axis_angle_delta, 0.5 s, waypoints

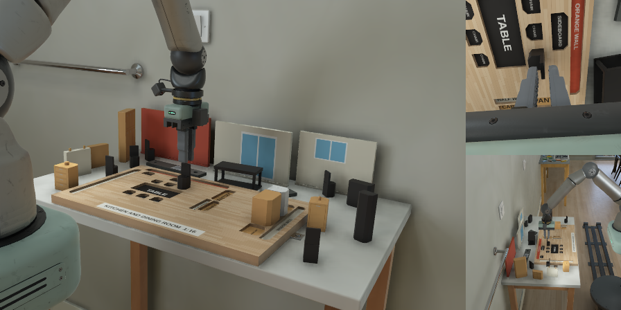R 588 81 91, 0 0 -100, 100 0 0, 13. Base. Camera -236 -490 360, 85 46 -25, 49 -87 5

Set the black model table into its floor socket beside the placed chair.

position: 8.3 -4.9 6.3; rotation: 0.01 0.08 1.00 4.2; gripper: 4.1
